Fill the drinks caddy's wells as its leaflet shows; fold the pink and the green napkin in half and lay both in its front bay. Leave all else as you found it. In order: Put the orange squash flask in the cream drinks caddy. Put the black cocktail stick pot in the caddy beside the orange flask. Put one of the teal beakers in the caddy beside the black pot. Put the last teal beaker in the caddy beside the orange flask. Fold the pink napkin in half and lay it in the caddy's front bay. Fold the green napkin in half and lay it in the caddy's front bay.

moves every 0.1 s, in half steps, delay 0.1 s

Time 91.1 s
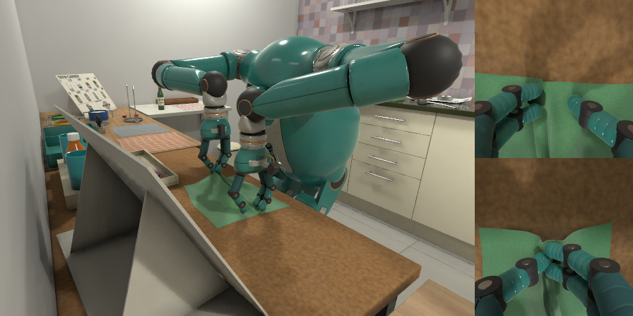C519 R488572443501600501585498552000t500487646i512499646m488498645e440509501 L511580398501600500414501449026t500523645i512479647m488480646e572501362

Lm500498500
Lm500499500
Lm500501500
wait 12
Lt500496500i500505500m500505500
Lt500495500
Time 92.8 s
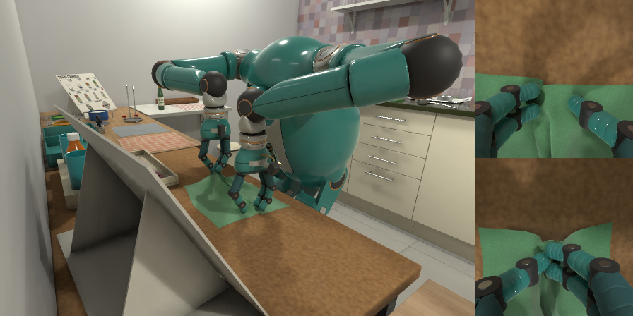C519 R488572443501600501585498552000t500487646i512499646m488498645e440509501 L511580398501600500414501449026t500522646i512478647m488479647e572501362

Lt500495500i500505500m500505500
Lt500498499i500502499m500502499
L500502500t500493497i500506498m500506498
Lt500497499i500502499m500502499
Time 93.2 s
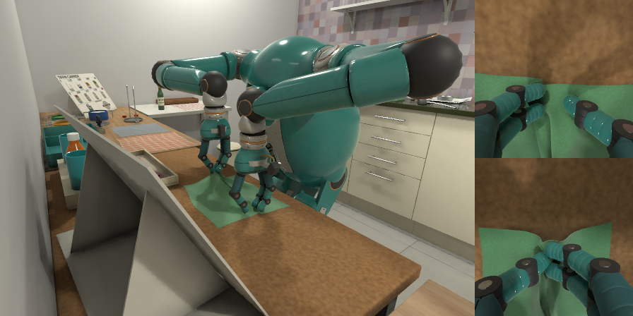C519 R488572443501600501585498552000t500487646i512499646m488498645e440509501 L511580398501600500414501449017t500518645i512483646m488484646e572501362

L500504500t500493498i500505499m500505499
L500504500t500490497i500508498m500508498
L500504500t500490496i500508497m500508497
L500504500t500505503i500497502m500497502
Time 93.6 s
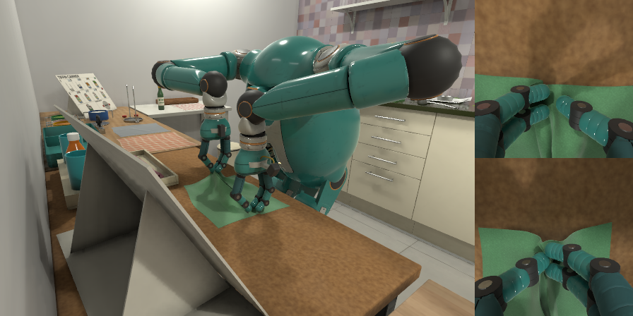C519 R488572443501600501585498552000t500487646i512499646m488498645e440509501 L511581398501600500414501449002t500509642i512490645m488490645e572501362

Lt500509504
L500504500m500492503
hold
Lt500503501i500496501m500495501
